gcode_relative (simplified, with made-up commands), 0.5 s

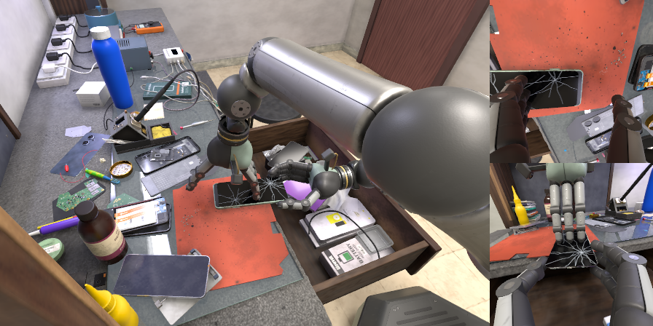R 378 508 6, 1 100 -9, 100 -1 0, 73, tips 0 -45 145, 23 38 147, 0 45 147, -23 38 146. L 384 642 38, 2 14 -99, 8 99 15, 126, tips 0 75 145, 23 -75 146, 0 -74 147, -23 -74 146. Camera -27 682 514, 70 -15 -70, -19 -98 2

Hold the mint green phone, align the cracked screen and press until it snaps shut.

T1 G91 G1 X0.2 Y-0.1 Z0.0 A0.0 B0.0 C0.0 S58.0
T2 G91 G1 X0.5 Y-4.8 Z0.2
T2 M100 (middle) 0.0 -1.2 -0.6
